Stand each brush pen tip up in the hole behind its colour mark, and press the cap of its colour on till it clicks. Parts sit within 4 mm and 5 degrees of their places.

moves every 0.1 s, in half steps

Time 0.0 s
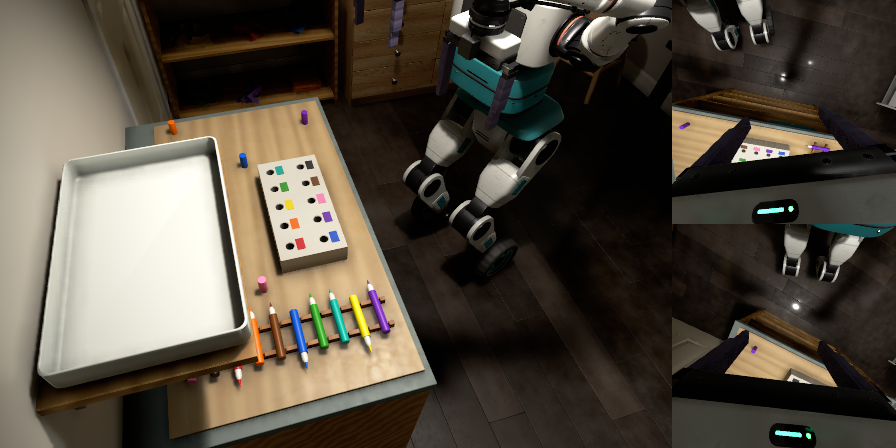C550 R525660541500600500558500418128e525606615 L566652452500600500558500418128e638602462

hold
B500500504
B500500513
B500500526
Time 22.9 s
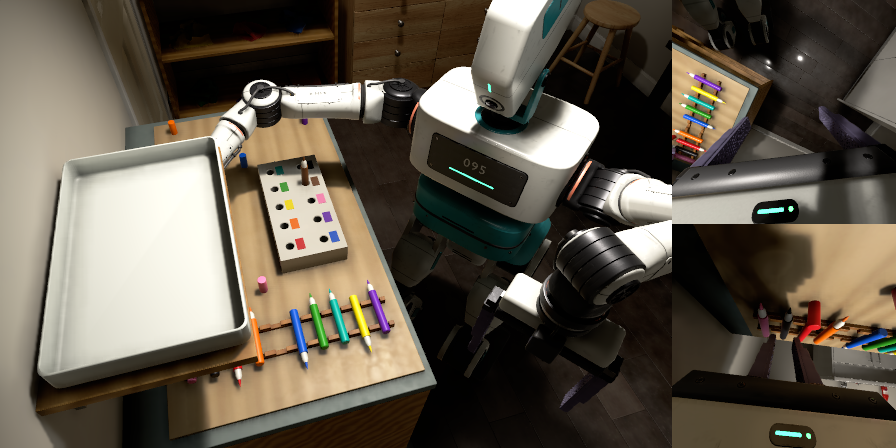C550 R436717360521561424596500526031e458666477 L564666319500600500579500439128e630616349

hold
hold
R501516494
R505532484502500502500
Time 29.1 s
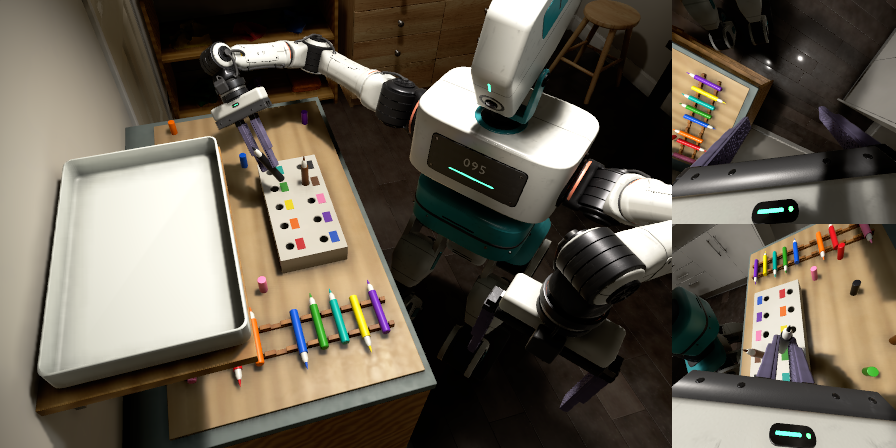C550 R462698458541575448410541489017e487674541 L564666319500600500579500439128e630616349

R519504528488470519500e517516512
R520506524488470519500e519522512
R522506522486472521500
R524506522486472521500
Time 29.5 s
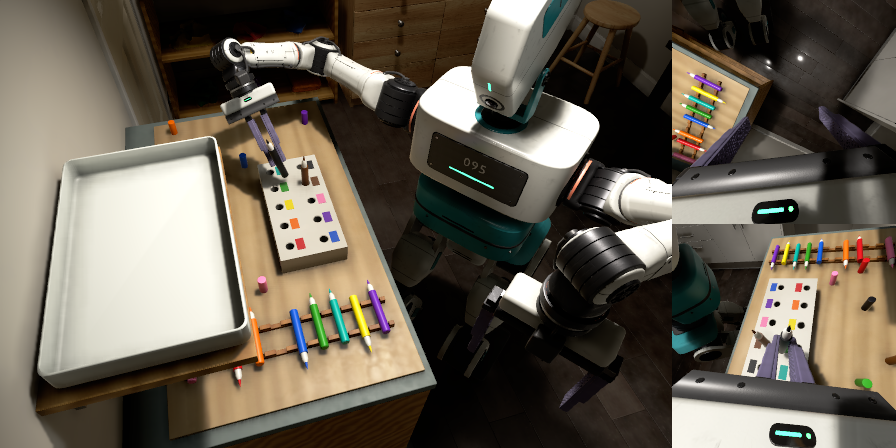C550 R466700464540576449409524465017e492678544 L564665319500600500579500439128e630615349

R526508522488472519500
R530506523488470519500e528506518
R533502529488470517500e534492523
R532502541491470515500e536480525
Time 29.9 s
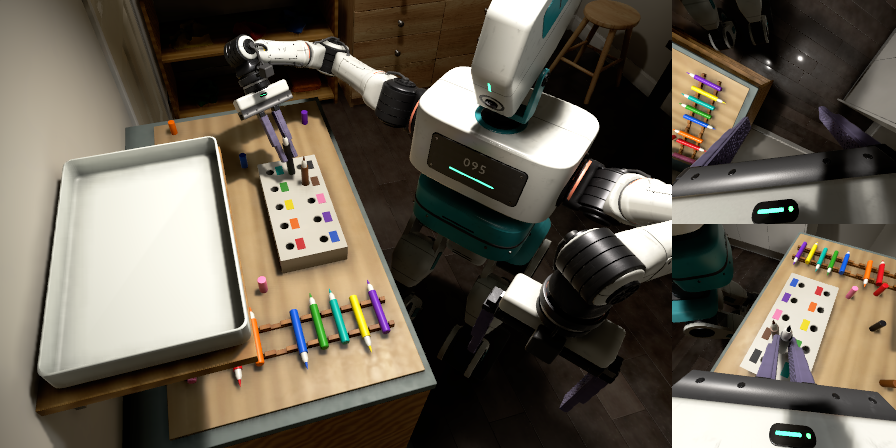C550 R473701469539577450417506445017e498679548 L564666319500600500579500439128e630616349

R527502550495470511500e532476521
R520504544499474506500e528476518
R513504533500482502500e519476512
R506504518
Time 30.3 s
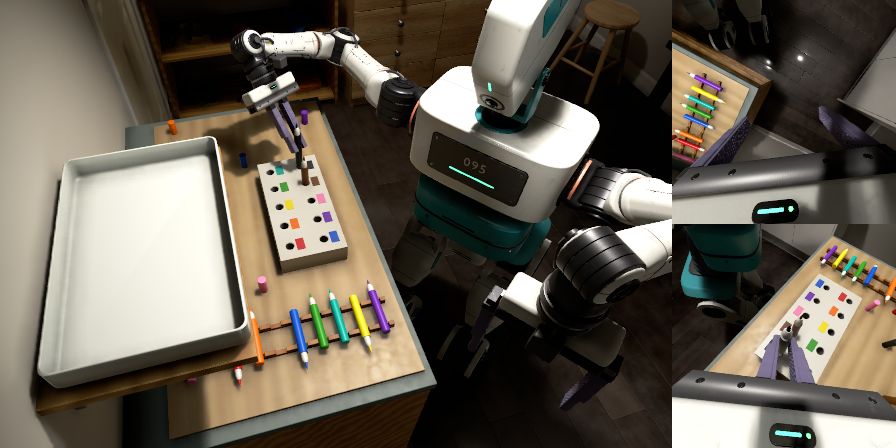C550 R477702478543579456429500430017e504674551 L564665319500600500579500439128e630616349

R501500506500498500500
hold
R500500500
R500502500
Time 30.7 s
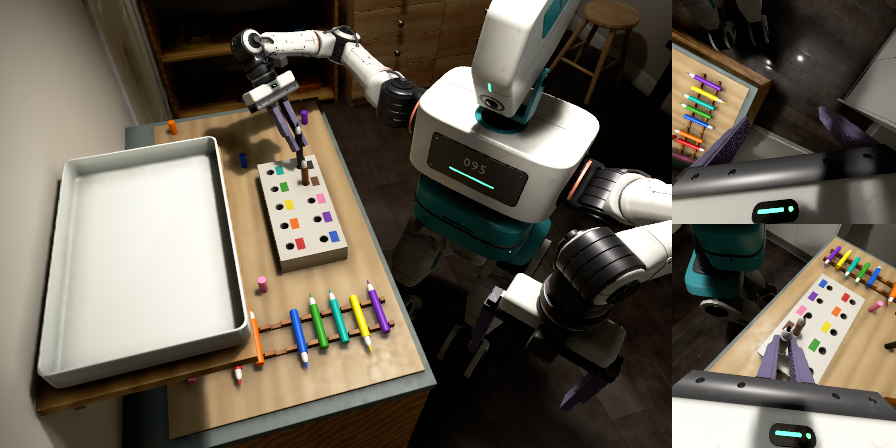C550 R478702479544579456429500429017e505674551 L564666319500600500579500439128e630616349

R498508500
R498516500e509488505
R498522500e506484503
R500526500500500502500e511488505
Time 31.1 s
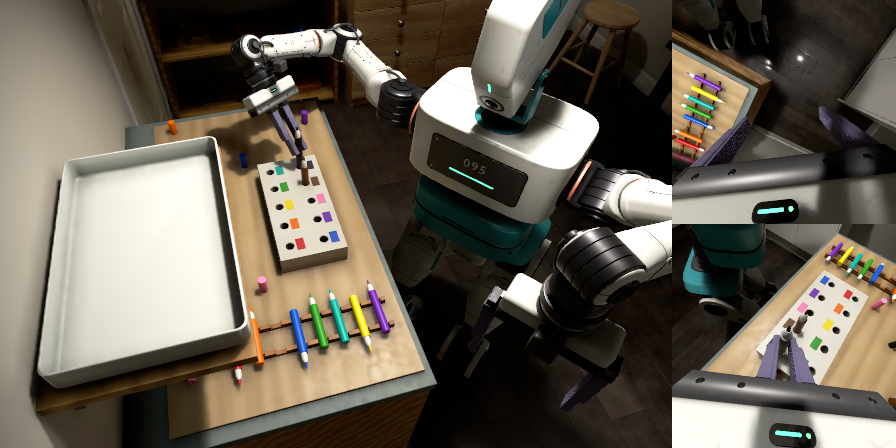C550 R477705479544579456429500429017e506672552 L564666319500600500579500439128e630616349

R500536500
R498544502
R498540500
R500530500502500500514
